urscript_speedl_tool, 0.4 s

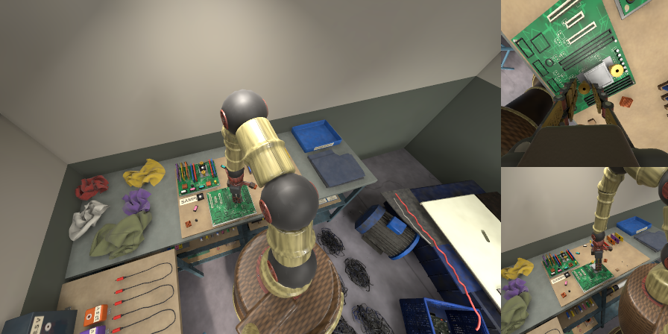R -67 958 482, 0 100 0, 18 0 98, 33. Base. Camera 1044, 0 81 59, 100 0 0

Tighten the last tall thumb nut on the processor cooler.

speedl(in_tool([0.001, 0.000, 0.000, 0.01, 0.00, -2.21]), a=5)
rq_move(191)
set_base([0.000, 0.000, 0.000])
